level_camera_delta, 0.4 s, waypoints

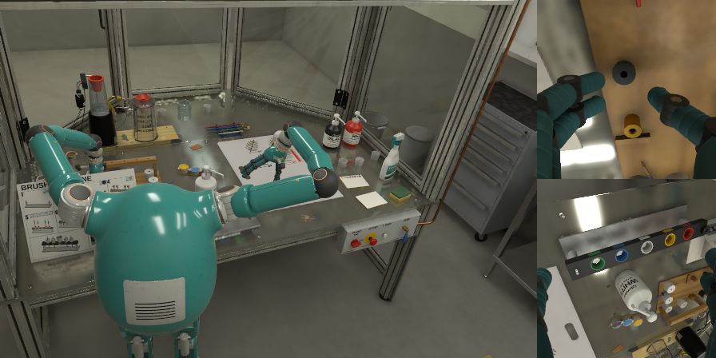R 76 991 1391, -41 91 -2, -85 -39 -34, 126, tips 0 -75 146, 12 74 147, -12 74 147. L -612 1253 1562, 1 100 -1, -17 1 98, 36, tips 0 27 145, 12 -26 147, -12 -26 147. Base. Camera 1334, 6 58 81, 99 -11 0

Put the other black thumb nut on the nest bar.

Rt500500500i500500500m500500500 L501553501500500501500t500499500i500500500m500500500 B500500500
